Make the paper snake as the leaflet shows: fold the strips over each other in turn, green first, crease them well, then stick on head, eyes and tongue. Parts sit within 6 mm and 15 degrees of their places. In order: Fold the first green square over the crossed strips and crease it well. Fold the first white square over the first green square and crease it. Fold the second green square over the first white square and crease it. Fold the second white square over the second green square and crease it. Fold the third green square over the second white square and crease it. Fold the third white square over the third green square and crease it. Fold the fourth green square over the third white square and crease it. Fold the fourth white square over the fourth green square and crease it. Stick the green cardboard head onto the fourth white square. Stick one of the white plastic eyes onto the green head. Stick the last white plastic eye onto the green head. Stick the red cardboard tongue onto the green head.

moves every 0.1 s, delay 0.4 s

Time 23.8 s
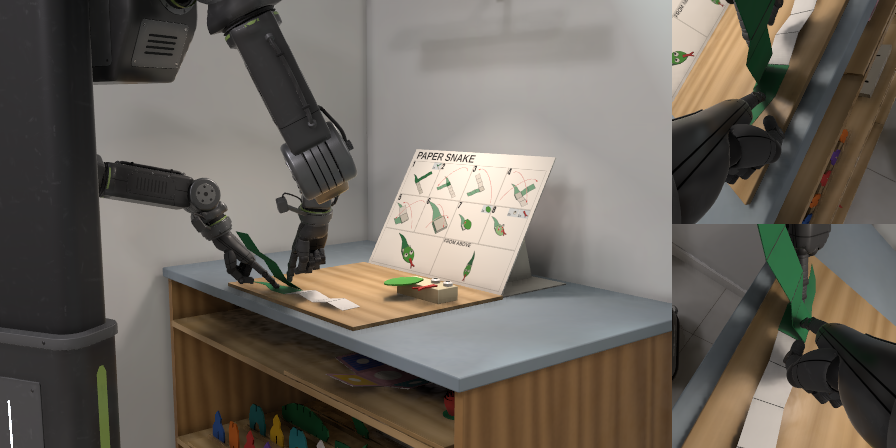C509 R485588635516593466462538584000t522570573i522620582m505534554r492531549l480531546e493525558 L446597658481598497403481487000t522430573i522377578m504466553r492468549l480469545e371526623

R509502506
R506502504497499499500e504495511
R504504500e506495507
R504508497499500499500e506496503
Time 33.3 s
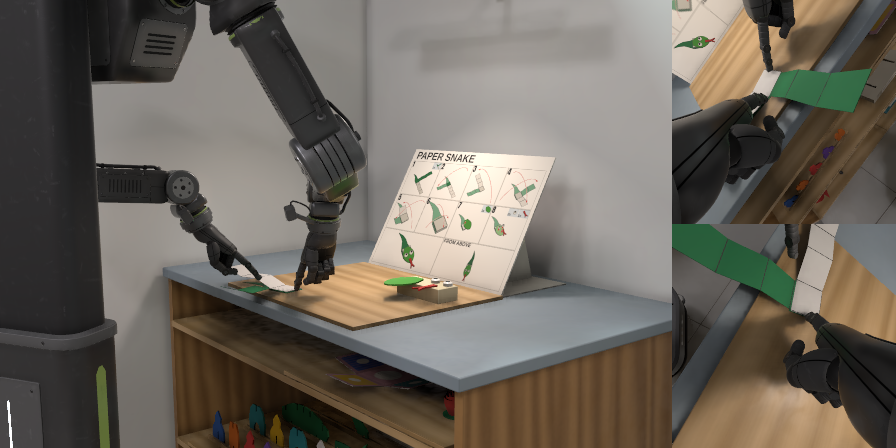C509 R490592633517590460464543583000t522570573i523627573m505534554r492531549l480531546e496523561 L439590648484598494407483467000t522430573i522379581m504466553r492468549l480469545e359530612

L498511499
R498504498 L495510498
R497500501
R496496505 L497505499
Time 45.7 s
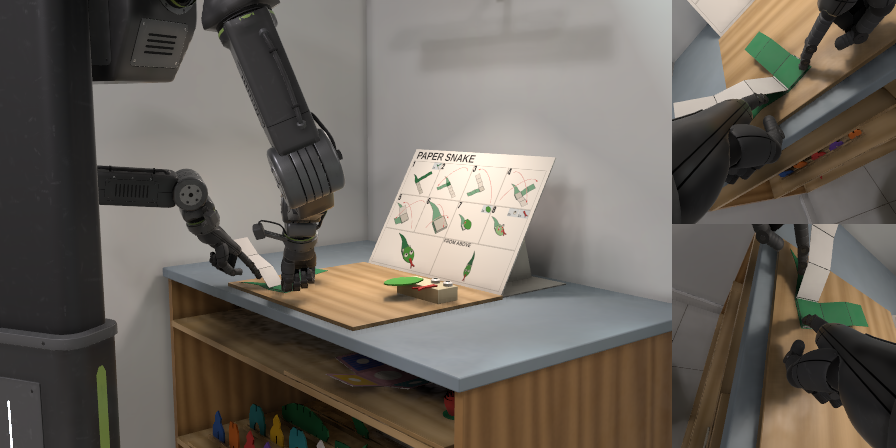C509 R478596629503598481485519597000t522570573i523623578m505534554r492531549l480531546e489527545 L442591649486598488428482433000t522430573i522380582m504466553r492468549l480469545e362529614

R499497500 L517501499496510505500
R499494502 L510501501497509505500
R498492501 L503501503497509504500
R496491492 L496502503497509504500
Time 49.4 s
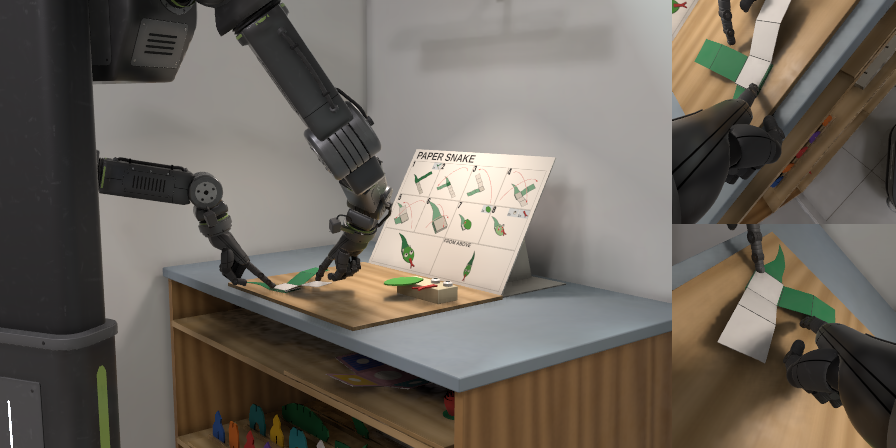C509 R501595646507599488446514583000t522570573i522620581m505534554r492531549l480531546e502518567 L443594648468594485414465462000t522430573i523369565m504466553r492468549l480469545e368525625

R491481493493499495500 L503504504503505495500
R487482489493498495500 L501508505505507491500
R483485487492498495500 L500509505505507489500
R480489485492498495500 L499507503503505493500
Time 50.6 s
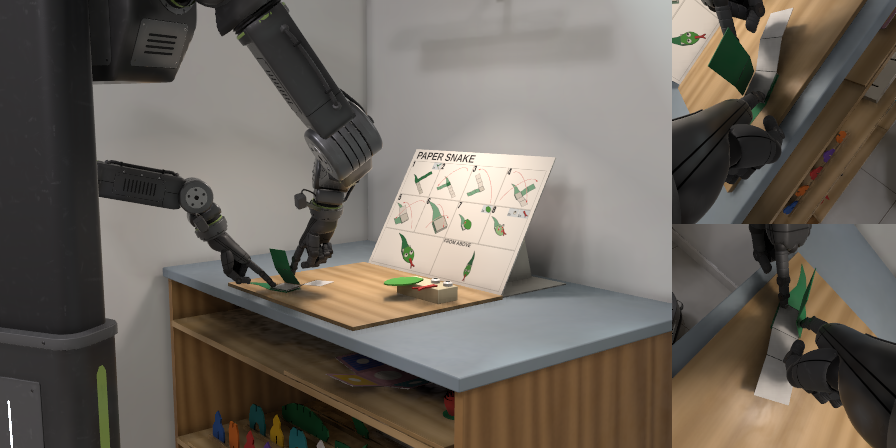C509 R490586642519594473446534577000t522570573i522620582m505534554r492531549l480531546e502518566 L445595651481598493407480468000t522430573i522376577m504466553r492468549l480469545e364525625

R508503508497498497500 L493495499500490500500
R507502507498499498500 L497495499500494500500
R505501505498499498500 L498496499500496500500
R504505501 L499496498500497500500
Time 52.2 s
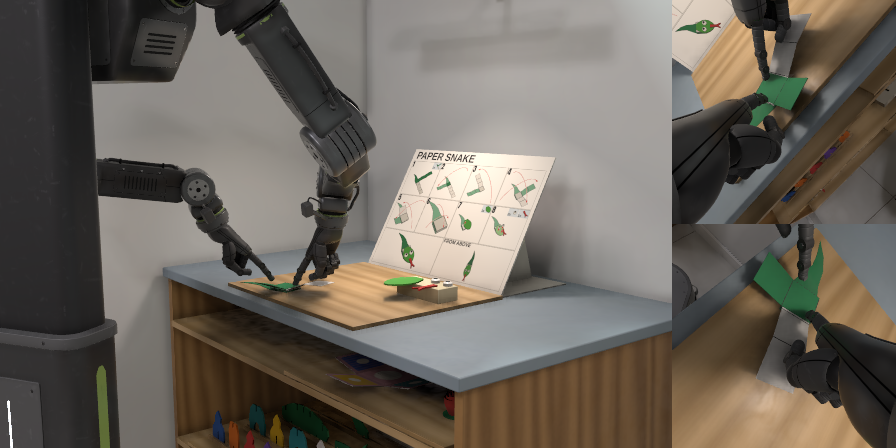C509 R494591642526590466444543571000t522570573i524628571m505534554r492531549l480531546e500517572 L446591650481598491412479458000t522430573i522379581m504466553r492468549l480469545e365526623

hold
hold
hold
hold
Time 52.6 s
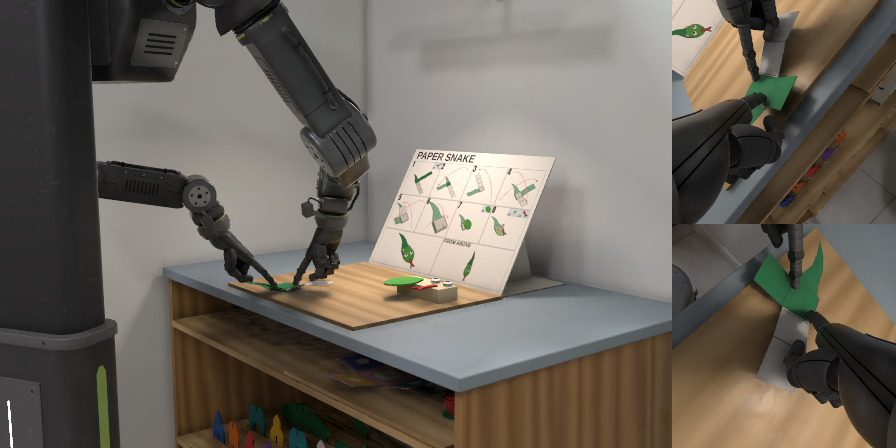C509 R494591642526590466444543571000t522570573i524628571m505534554r492531549l480531546e500517572 L447594649481598492410479461000t522430573i522378580m504466553r492468549l480469545e365526623

hold
hold
hold
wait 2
R500504498
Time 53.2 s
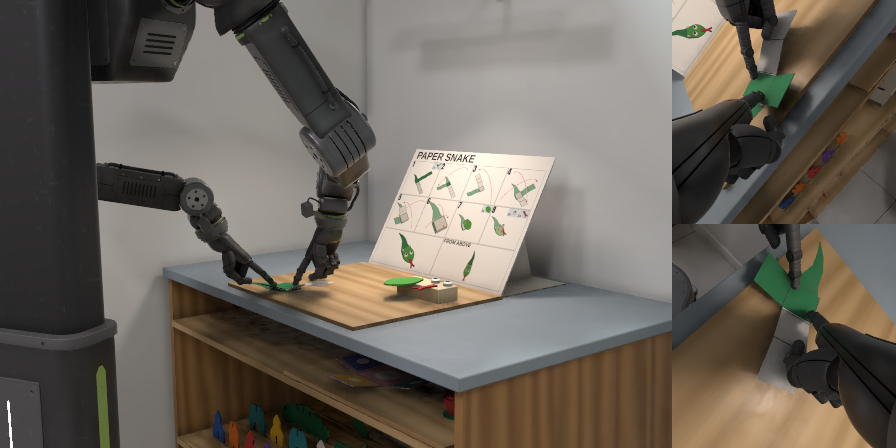C509 R494591642526590466444543571000t522570573i524628571m505534554r492531549l480531546e500517572 L446595649482598492410481460000t522430573i522376577m504466553r492468549l480469545e365526622

R498500501
R495496504
R493492507
R492489507498501497500
R492489499501507498500
R492489489504513500500
R491489479507518502500
R491490473509520503500
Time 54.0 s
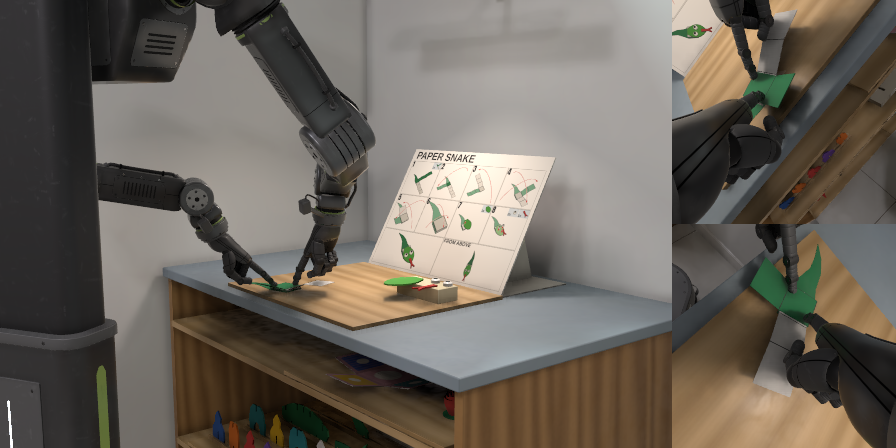C509 R493590643527590465445544571000t522570573i523624577m505534554r492531549l480531546e500517574 L446595649483598492410481461000t522430573i522376577m504466553r492468549l480469545e365526622

R489495467509520503500
R487501463509520503500
R485506461510520503500
R485510461510521504500
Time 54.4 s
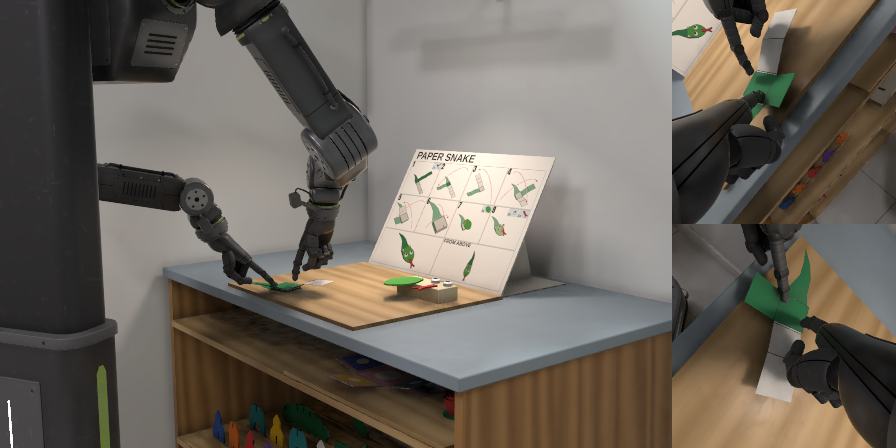C509 R490586641523591465454542578000t522570573i522620581m505534554r492531549l480531546e501518568 L446595649483598492410481461000t522430573i523376577m504466553r492468549l480469545e364526622

R487513466510521504500
R491516473510521504500
R493519482509520503500
R494520489509520503500
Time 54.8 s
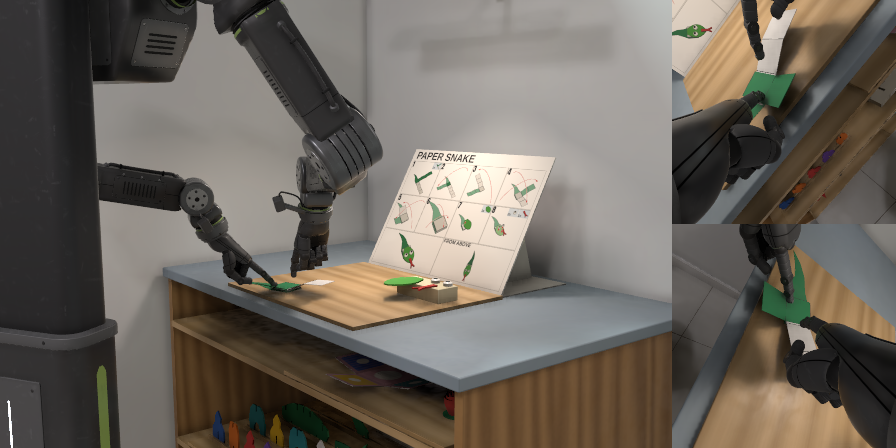C509 R485586630513595471472531591000t522570573i522620581m505534554r492531549l480531546e501520551 L446595649483598492410481461000t522430573i522376577m504466553r492468549l480469545e364526622

R495515498506518502500
R497509504504516500500
R498504509501514500500
R499501511500512499500
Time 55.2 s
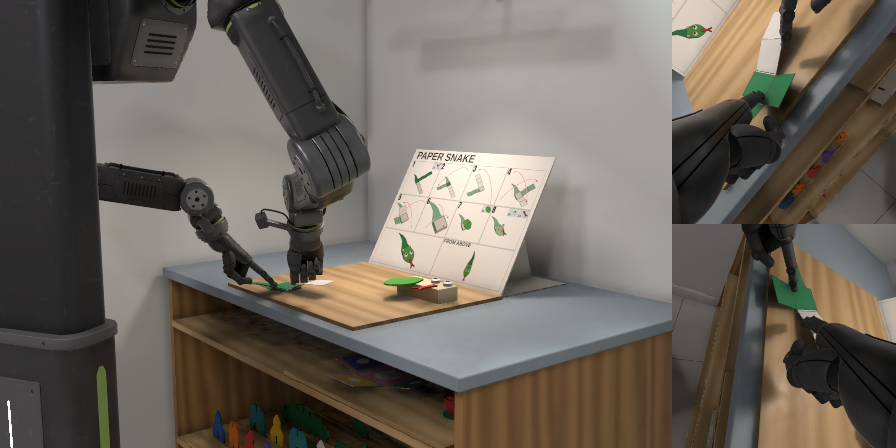C509 R481591621502598481495519598000t522570573i522620581m505534554r492531549l480531546e496522536 L446595649482598492410481461000t522430573i522376577m504466553r492468549l480469545e365526622

R500494509498507500500
R500487506496501500500
R500481506494494500500
R500480509493488500500
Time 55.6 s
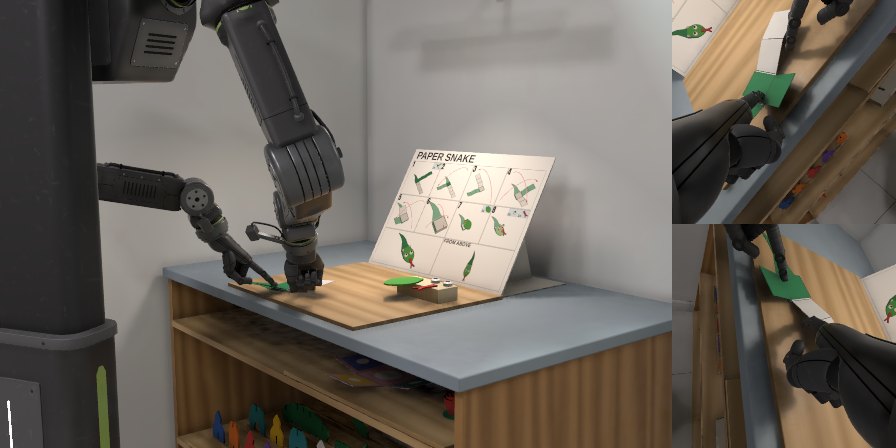C509 R480595622497599486514514598000t522570573i522620581m505534554r492531549l480531546e488525534 L446595649482598492410481461000t522430573i522376577m504466553r492468549l480469545e365526622

R499482515492483501500
R499485519491481501500
R498489524490479500500
R499492526491479500500
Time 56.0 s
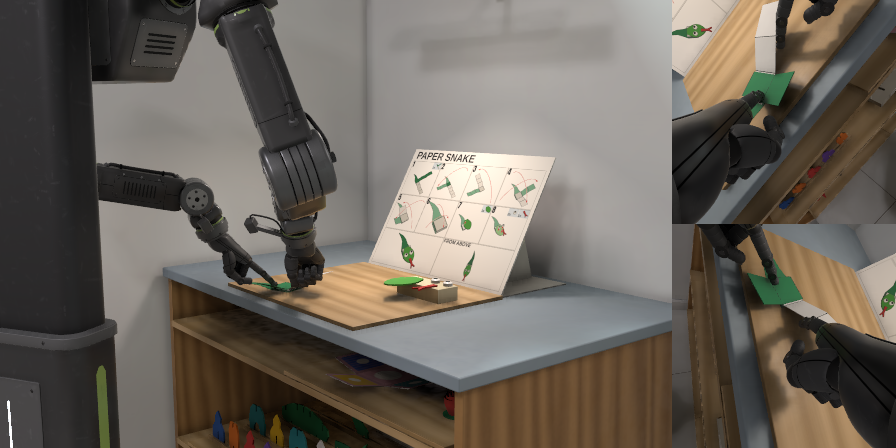C509 R480592624497598482517518597000t522570573i523620582m505534554r492531549l480531546e487526537 L446595649482598492410481461000t522430573i522375576m504466553r492468549l480469545e365526622

R499496526491478499500 L499500500
R501499523491478499500 L500497500
R504500518492478498500 L501494500
R509499513494479498500 L500492499
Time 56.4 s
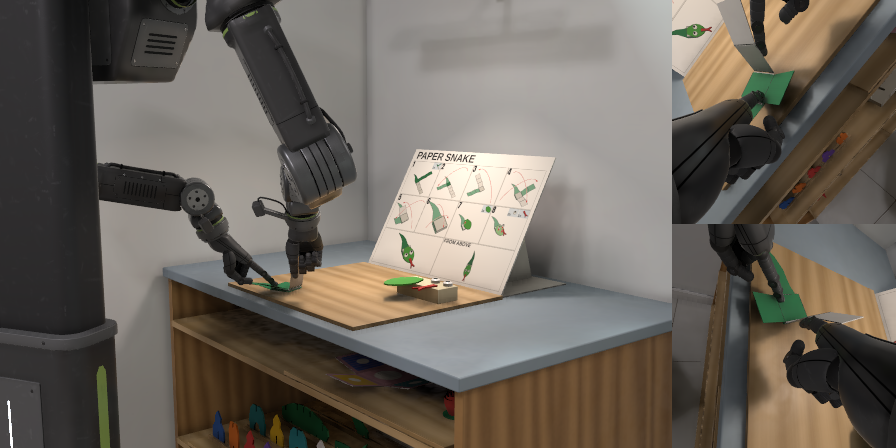C509 R480587630501596473497527596000t522570573i522620582m505534554r492531549l480531546e493525547 L446595649482598492410481460000t522430573i522375576m504466553r492468549l480469545e365526622

R513500510495479498500 L493490493500496501500
R517502509495480498500 L485488487500493500500
R520503507496481498500 L480490487500492500500
R520503505497484498500 L480494491501494499500
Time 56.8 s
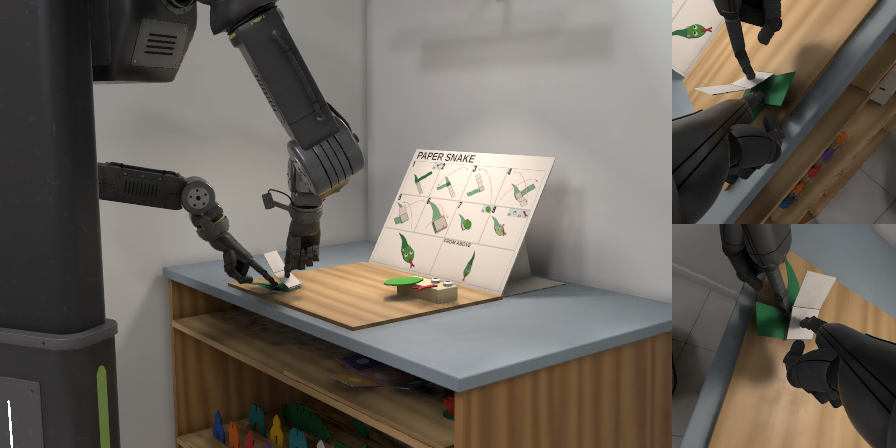C509 R481586637510593464474538589000t522570573i522620582m505534554r492531549l480531546e496523561 L447595649482598492410480461000t522430573i522377578m504466553r492468549l480469545e365526622

R515502503497489498500 L485499495501496498500
R509502501498494498500 L489502496501497498500
R505504498499498498500 L493507496501497497500
R504509495 L496511495502497497500
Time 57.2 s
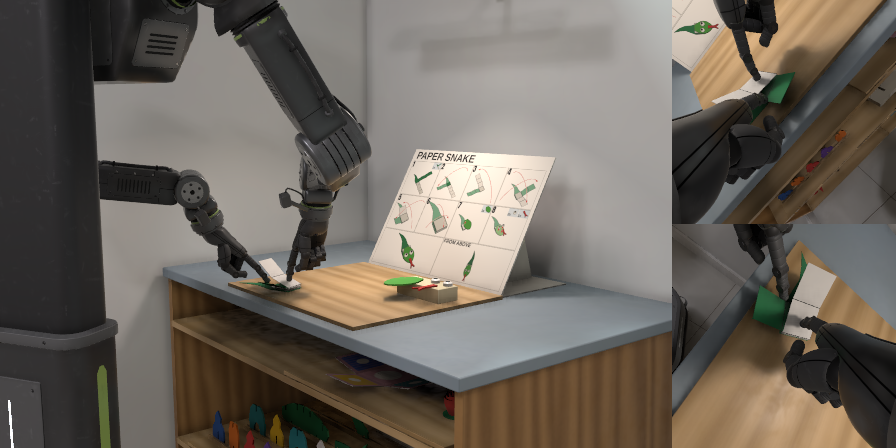C509 R487587641521590462455543578000t522570573i522620581m505534554r492531549l480531546e498520569 L443591646482598491413480455000t522430573i522379581m504466553r492468549l480469545e360527620

R505512492 L498512495
R506514490 L500510495502498498500
R505512492 L500507497
hold
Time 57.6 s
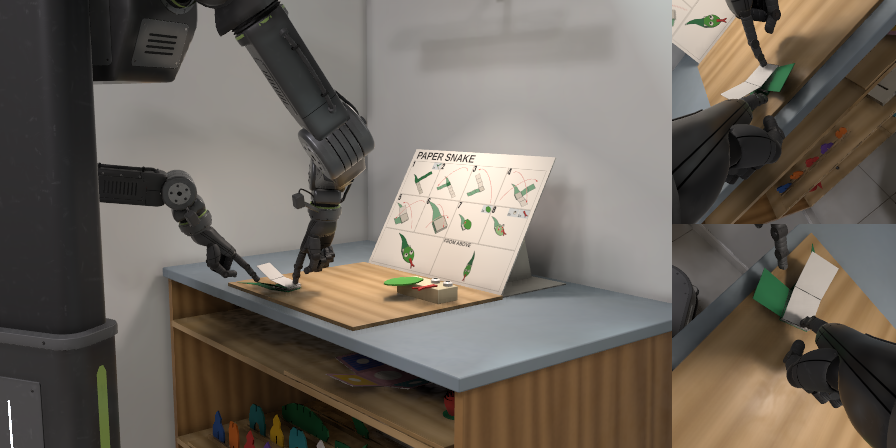C509 R491588642527589462448546572000t522570573i523621581m505534554r492531549l480531546e499518572 L439592645485598491415482451000t522430573i522379581m504466553r492468549l480469545e355528617

hold
hold
hold
hold
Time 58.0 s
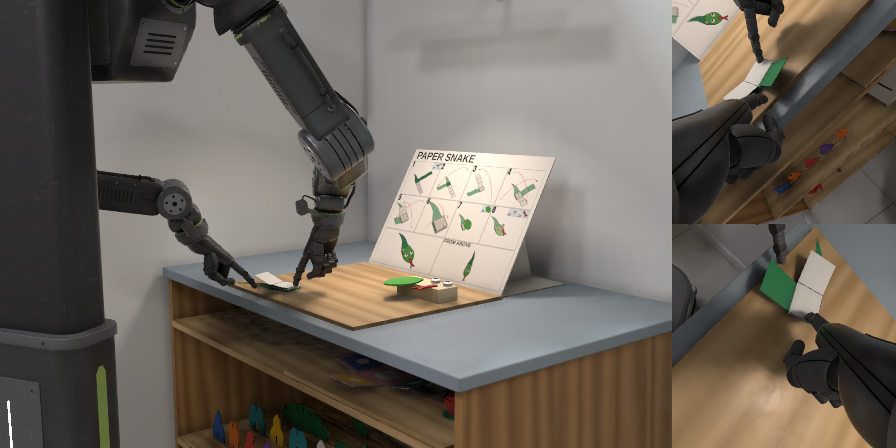C509 R493590640526590464448544573000t522570573i523627572m505534554r492531549l480531546e500518570 L439595643487599493415485449000t522430573i522379581m504466553r492468549l480469545e355529615

hold
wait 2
L501500500
L503500499
L504500498500501500500
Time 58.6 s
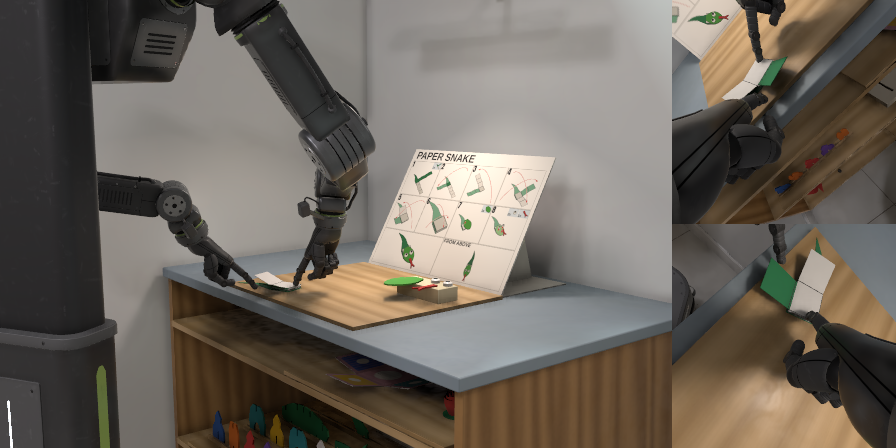C509 R493591640525590465447543574000t522570573i523627571m505534554r492531549l480531546e500519569 L439595644488599493415486449000t522430573i522379581m504466553r492468549l480469545e355529615

L504500498
L504500498
L504500498500501499500
L504500497500502499500
L504500497e502499504
L504500497500502500500
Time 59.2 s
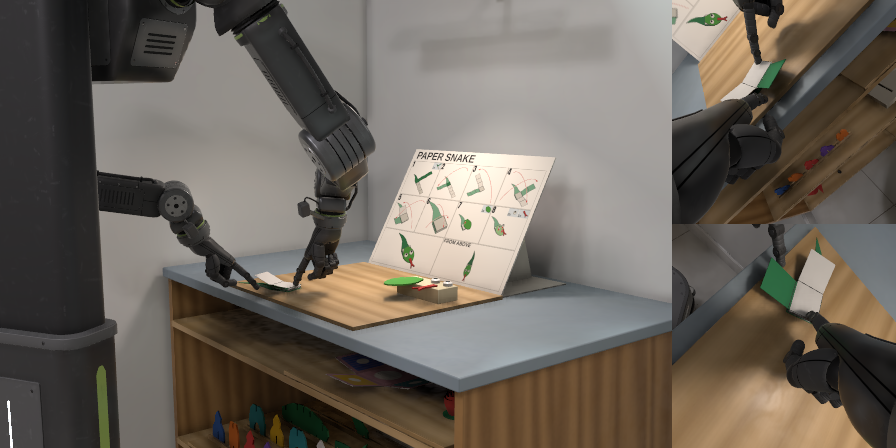C509 R493591640525590465447543574000t522570573i523627571m505534554r492531549l480531546e500519569 L440596643488599493415486449000t522430573i522379581m504466553r492468549l480469545e356529615

L504500498
L504500498
L504498498500501500500
L504492499499502501500
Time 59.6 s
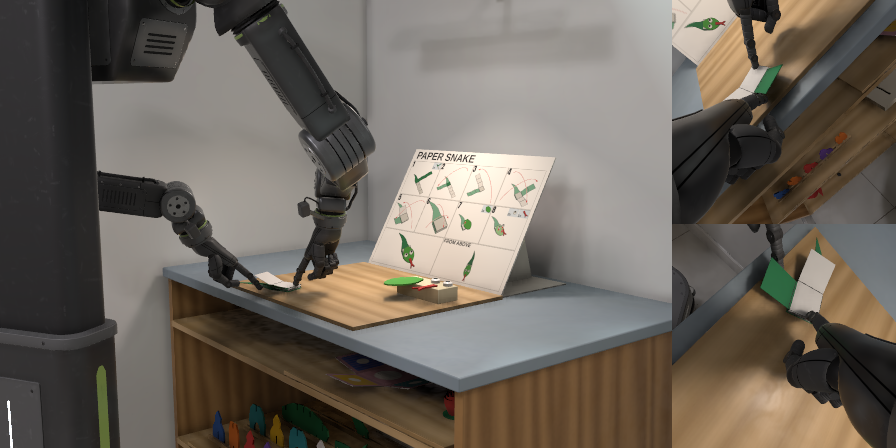C509 R493591640525590465447543573000t522570573i523627571m505534554r492531549l480531546e500519569 L441596642488599493414486451000t522430573i522379581m504466553r492468549l480469545e357529615

L503485500498502503500
R498503499 L504480503498502504500
R497502501497500498500 L505480506497502506500
R497505502502498502500 L508482509497502506500
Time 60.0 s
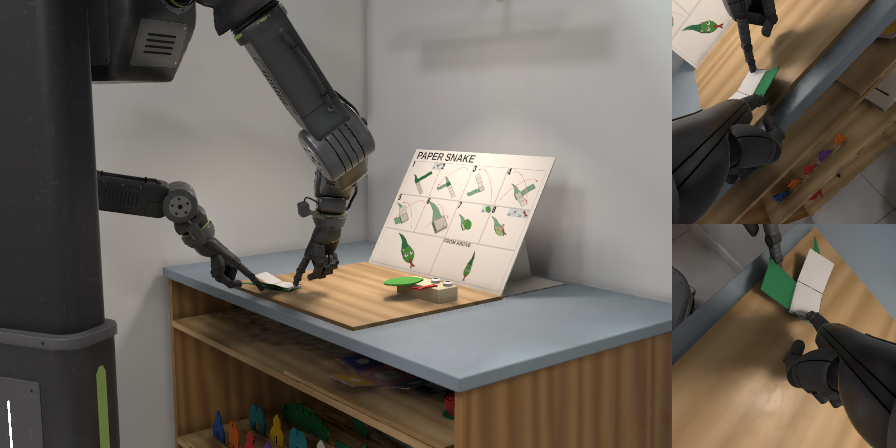C509 R493591640525590465447543573000t522570573i523627571m505534554r492531549l480531546e500519569 L442596642488599493414486451000t522430573i521380582m504466553r492468549l480469545e358529615

R500509501508496506500 L510486513496503506500
R502513501513495510500 L514490516497503506500
R502514501514495511500 L516493518497503506500
R500509501510496508500 L516497518497502506500
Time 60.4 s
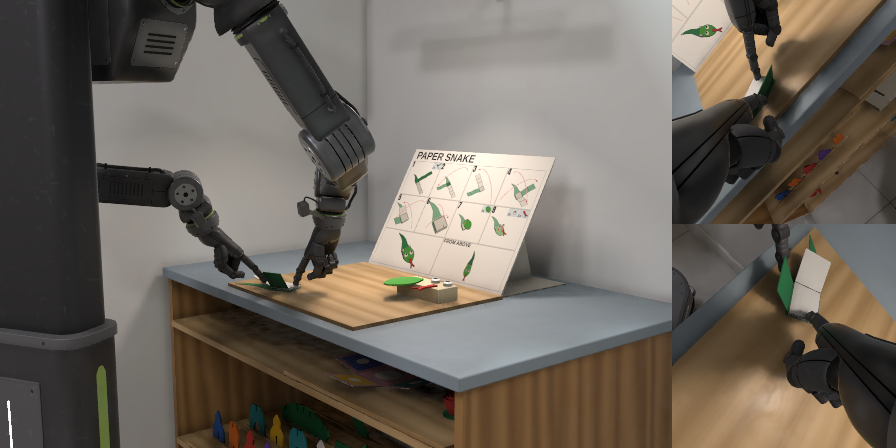C509 R493590640525590465447543573000t522570573i523626573m505534554r492531549l480531546e500519569 L444590642484598491413482454000t522430573i522380582m504466553r492468549l480469545e359528618

R499502501 L514501515497502506500
R497497502 L509501511497503505500
R497494500500501499500 L504500506498503505500
R501492492500508499500 L498502502498503504500
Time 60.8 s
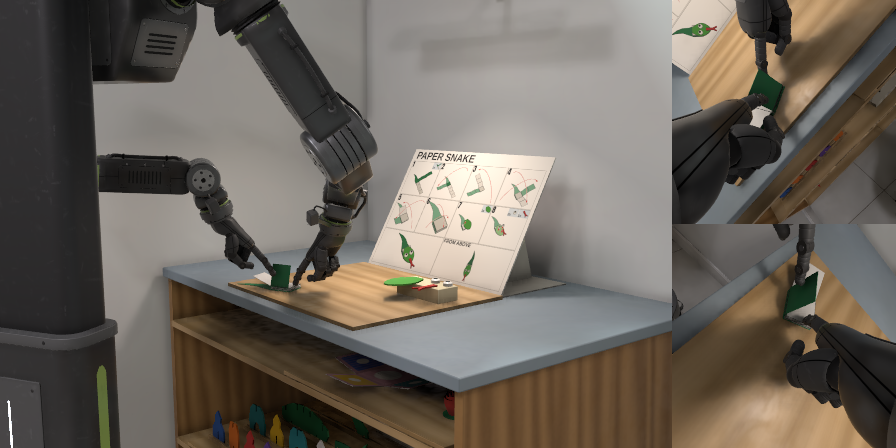C509 R493593641516597479440526575000t522570573i522623578m505534554r492531549l480531546e500519565 L448586647476596488414474457000t522430573i522380582m504466553r492468549l480469545e367526623

R505492483500515499500 L495505499498502504500
R503493480500516500500 L492506495499502503500
R498495482500513500500 L490504493499502503500
R493496486500510500500 L491503493
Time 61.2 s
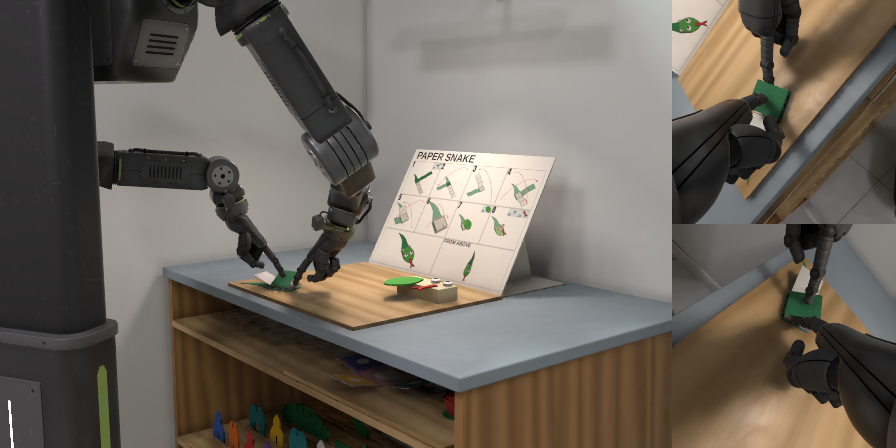C509 R493594642513598484437520575000t522570573i522621581m505534554r492531549l480531546e501519564 L452587651470594486414466461000t522430573i522380582m504466553r492468549l480469545e374523627

R491496488500509500500 L493503495499501502500e498498506
R491496488499508500500 L492507495e496496508
R491496488500508500500 L489512495e494498506
R491496487500508500500 L486516494
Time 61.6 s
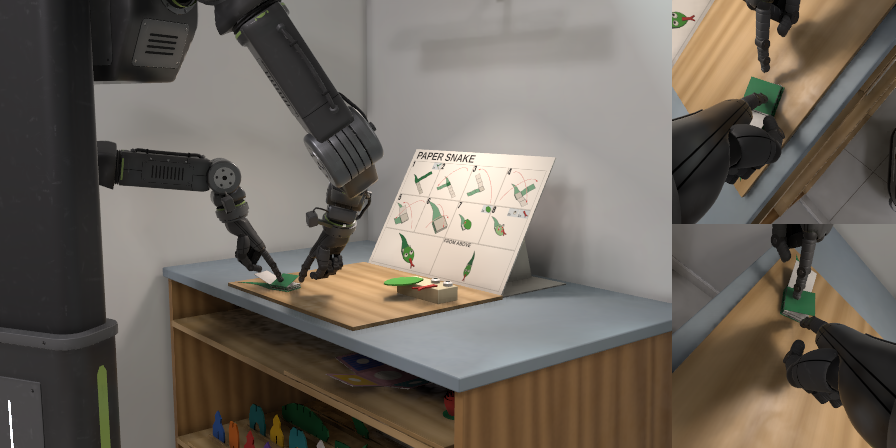C509 R493591637510598482450520584000t522570573i522620581m505534554r492531549l480531546e502520556 L450588651465593485415462464000t522430573i522379581m504466553r492468549l480469545e375523627

R489497488500508500500 L484518493
R484498495500509500500 L487516494499500502500
R479501503500509500500 L491512496
R476505509500510500500
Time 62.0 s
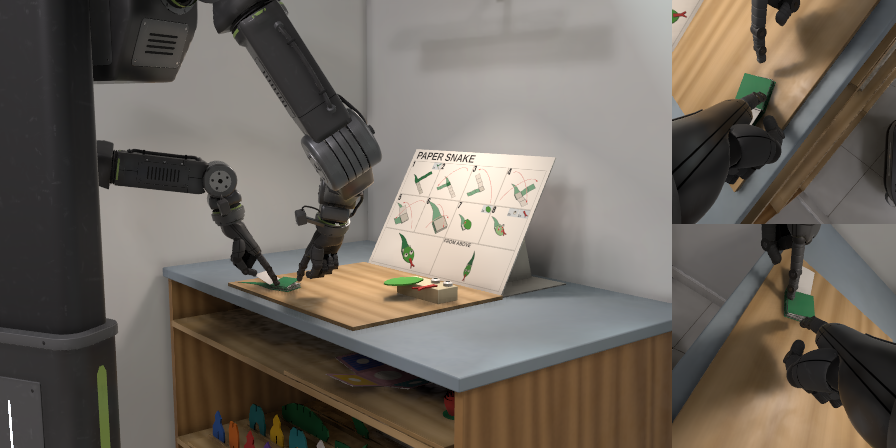C509 R491590633509598481459521589000t522570573i522620581m505534554r492531549l480531546e501520550 L447590649464592485415461465000t522430573i522376577m504466553r492468549l480469545e373522629

R477507510500510500500
R484509506500507500500
R492510500 L496506498
R498510496
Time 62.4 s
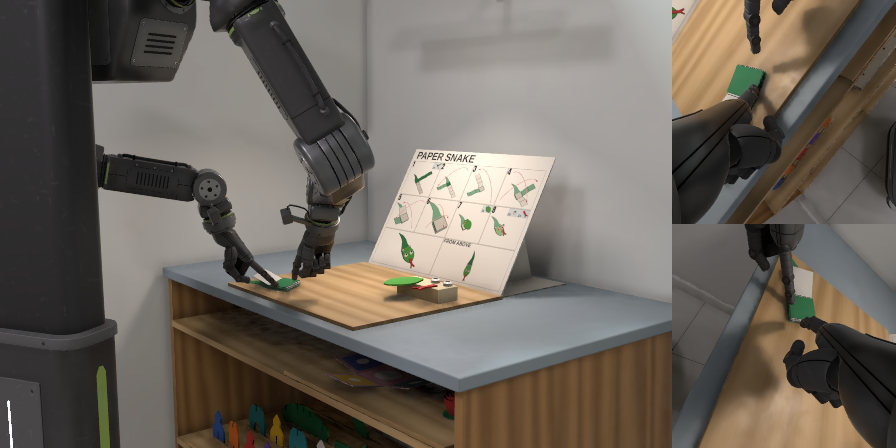C509 R486589630507598481468520593000t522570573i522620581m505534554r492531549l480531546e498522547 L444593648467593486414464464000t522430573i523369565m504466553r492468549l480469545e369523628

R500510495
R501507496
hold
R500503498
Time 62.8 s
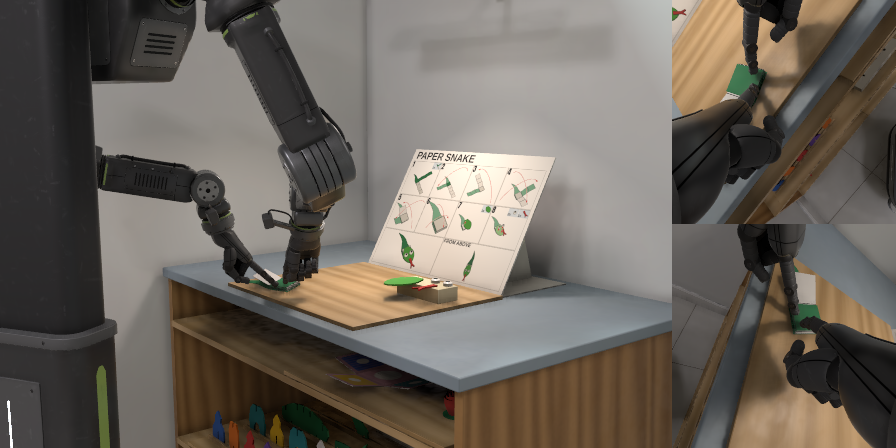C509 R480592633505598480477521595000t522570573i522620581m505534554r492531549l480531546e492525549 L444593648468594486413465464000t522430573i523369565m504466553r492468549l480469545e369524628

hold
hold
hold
R500502499498500499500
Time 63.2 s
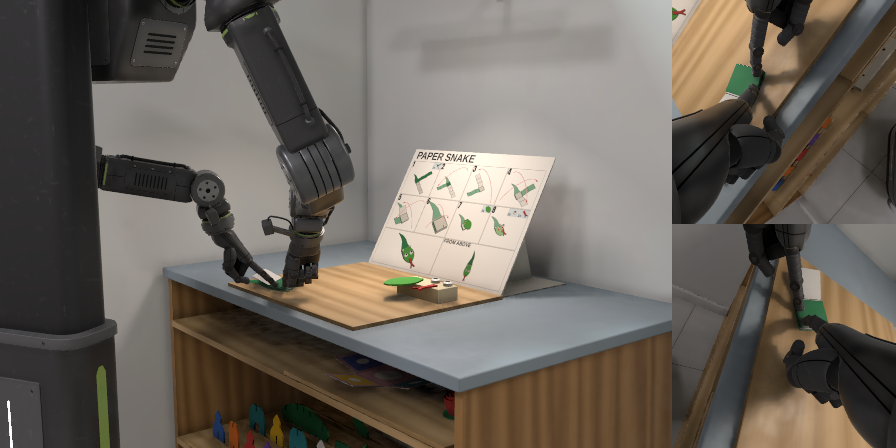C509 R480594632504598481477519595000t522570573i522623578m505534554r492531549l480531546e492525548 L444593647468594486413465464000t522430573i523369565m504466553r492468549l480469545e369524628

hold
hold
hold
R501502500 L497506500
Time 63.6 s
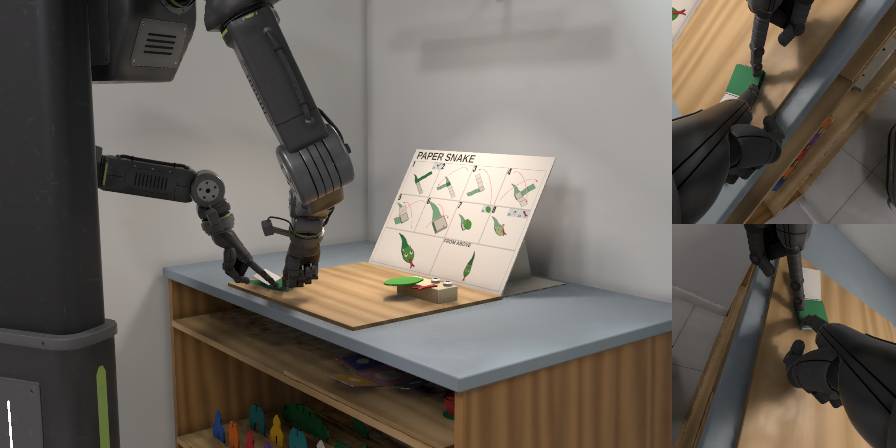C509 R480595632504598481477519595000t522570573i522623578m505534554r492531549l480531546e492525548 L444593648468594486413465464000t522430573i523369565m504466553r492468549l480469545e369524628

R501502501 L498506501
hold
L498506500
hold
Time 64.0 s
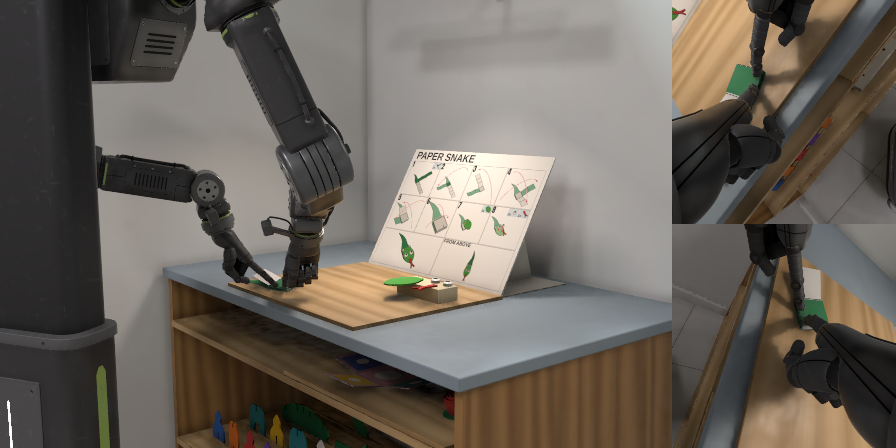C509 R480595632505598481477519595000t522570573i522623577m505534554r492531549l480531546e492525548 L444593648468594486413465464000t522430573i523369565m504466553r492468549l480469545e369524628

hold
hold
hold
hold
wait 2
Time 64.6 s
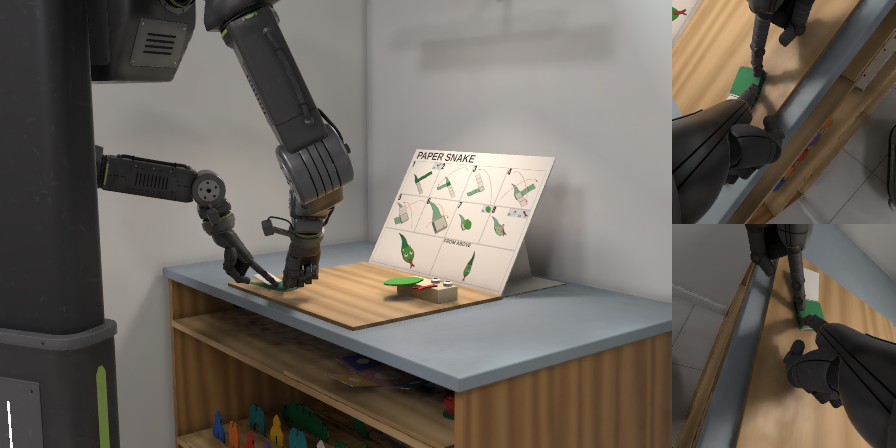C509 R480595632505598481477520595000t522570573i522623577m505534554r492531549l480531546e492525548 L445593648468594486413465464000t522430573i523369565m504466553r492468549l480469545e369523628

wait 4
L502500501
L506494503
L510488504
L510486504499499505500
L504488499501494501500
L495491495503488497500
L485495491505484493500
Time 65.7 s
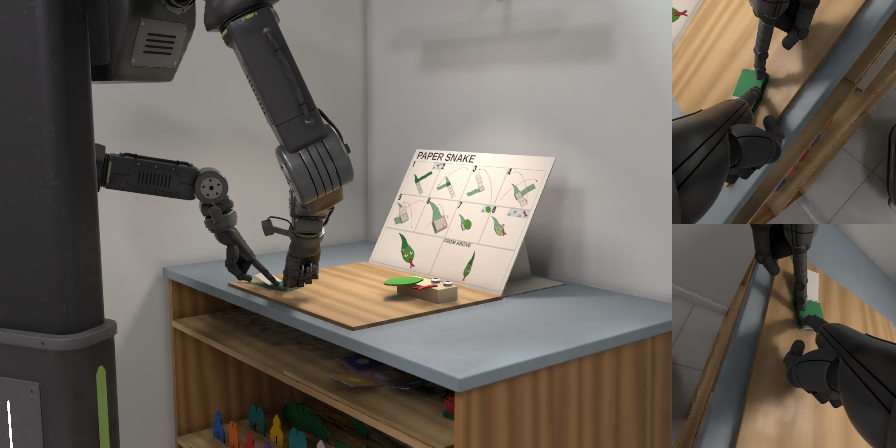C509 R480595632505598481477519595000t522570573i522623577m505534554r492531549l480531546e492526548 L446592649467593486414464464000t522430573i523372571m504466553r492468549l480469545e370523628

L477499490506483492500
L475506492507482491500
L476512495507482491500
L483517497507482491500
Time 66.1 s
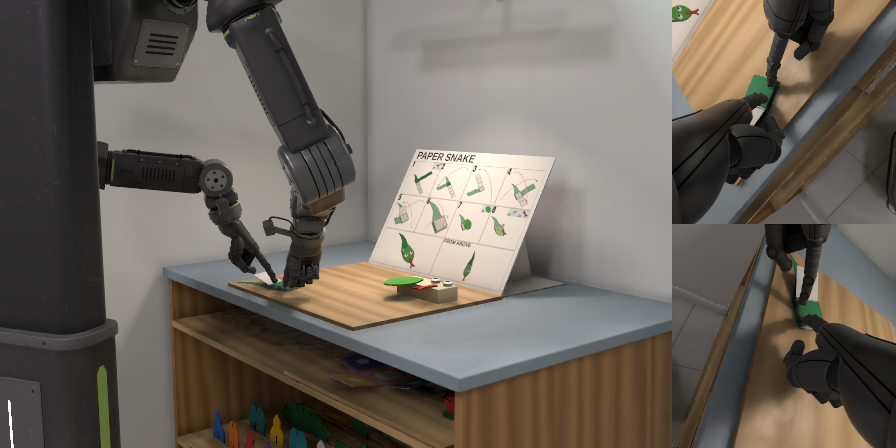C509 R480595632504598481477519595000t522570573i523623577m505534554r492531549l480531546e492526548 L447588648469594485417465457000t522430573i522379581m504466553r492468549l480469545e371523628

L490519499507483491500
L498514503505488494500
L504508507
L507503511
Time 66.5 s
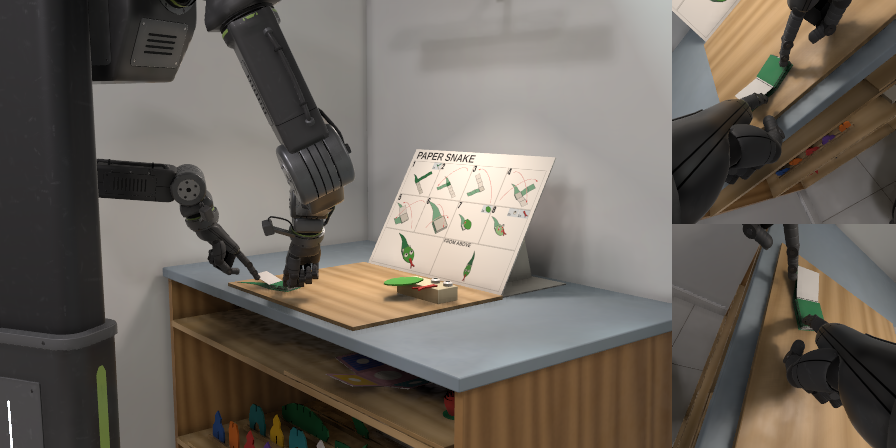C509 R480595632504598481477519595000t522570573i522624577m505534554r492531549l480531546e492525548 L440590646480597486424476440000t522430573i522379581m504466553r492468549l480469545e359527621

L508500512
L506493508499500500500
L505485503498501501500
L505481499497504503500
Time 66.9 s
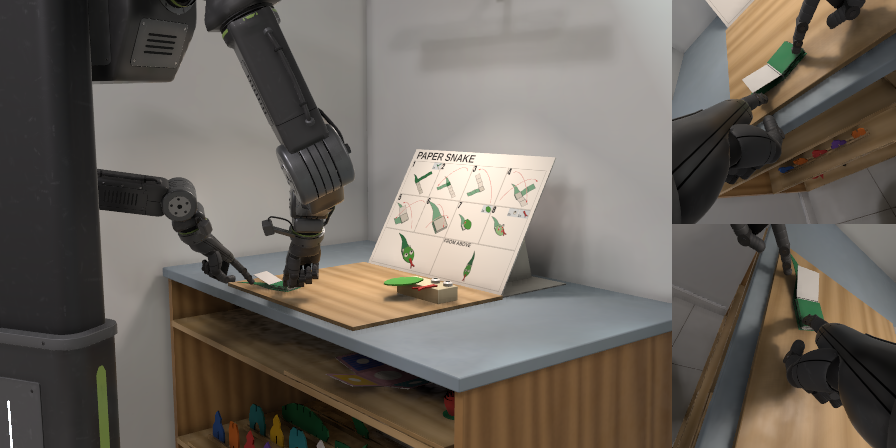C509 R480595632505598481477519595000t522570573i522624577m505534554r492531549l480531546e492525548 L440595648490599489432485428000t522430573i522379581m504466553r492468549l480469545e357529615

L508480498496506504500
L513482497495508505500
L518486497495508505500
L521490497495509505500
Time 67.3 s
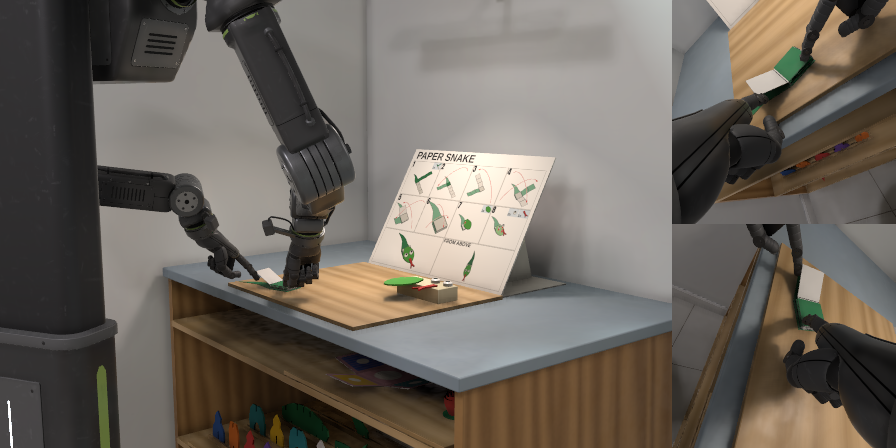C509 R480595632504598481477519595000t522570573i522624577m505534554r492531549l480531546e492525548 L442592650489599488432484428000t522430573i522380582m504466553r492468549l480469545e360528617

L522494498495509505500
R500499499 L520498498495510505500
R499497500 L518501500496510505500
R499494502 L511502502497509505500
